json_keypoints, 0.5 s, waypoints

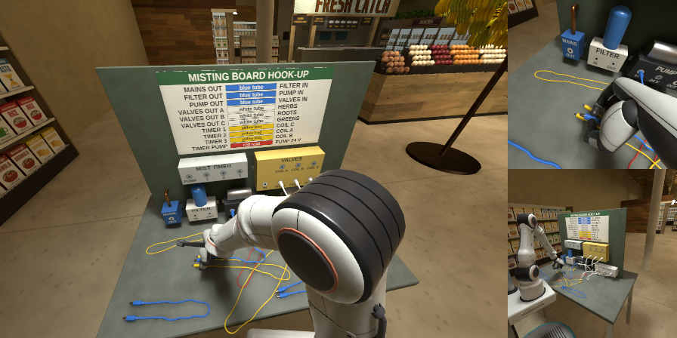R 400 383 845, -24 32 -92, 97 14 -21, 0, tips 23 52 154, 26 79 156, 9 64 89, -14 61 80, -32 59 73. Base. Camera 28 161 1584, 81 3 -59, 4 -100 0
{"arm": {"points": [428.6, 345.1, 954.7, 390.2, 381.8, 846.7, 409.6, 384.5, 842.6], "thumb": [23.4, 51.8, 153.8], "index": [26.0, 79.3, 156.1], "middle": [9.4, 64.1, 89.3], "ring": [-14.1, 60.6, 79.9], "little": [-31.7, 59.5, 72.5]}, "base": [0.0, 0.0, 0.000]}

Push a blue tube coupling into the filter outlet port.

{"arm": {"points": [465.4, 353.4, 970.4, 446.6, 385.3, 855.8, 464.6, 377.4, 852.4], "thumb": [27.1, 72.3, 143.2], "index": [29.9, 59.7, 143.7], "middle": [9.4, 63.4, 89.9], "ring": [-14.3, 60.7, 79.6], "little": [-31.0, 59.2, 72.8]}}
